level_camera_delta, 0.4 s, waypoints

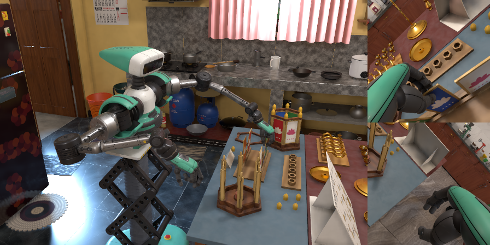R 3 700 1028, 0 100 0, 100 0 -5, 34, tips 15 22 124, 24 71 125, 6 71 125, -10 40 66, -21 39 60. L 452 873 1663, -4 100 0, -91 -3 40, 0, tips 16 -43 124, 21 -58 125, 5 -57 123, -10 -40 66, -22 -39 59. Base. Camera 1031, -1 40 92, 100 2 0

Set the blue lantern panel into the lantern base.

R500500500500500500501t500500500i500500500r500500500l501500499 L492484504498500492500t500491496i500504499m500504498r500499500l500501500 B500500500
